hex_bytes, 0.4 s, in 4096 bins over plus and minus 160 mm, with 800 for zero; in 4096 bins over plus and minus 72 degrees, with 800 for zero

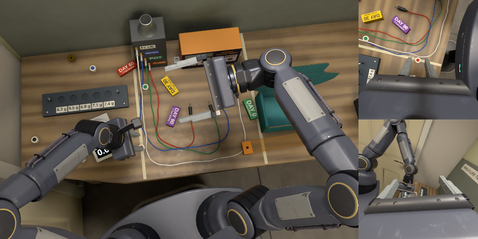R -3 734 269, -96 17 -21, -26 -42 87, 110. L -126 1028 221, 39 91 11, 28 0 -96, 34. Base. Camera 1965, 0 96 27, 100 0 0

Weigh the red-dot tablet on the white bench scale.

80080080080080080000072B7FEA597E380C82EA74800800800
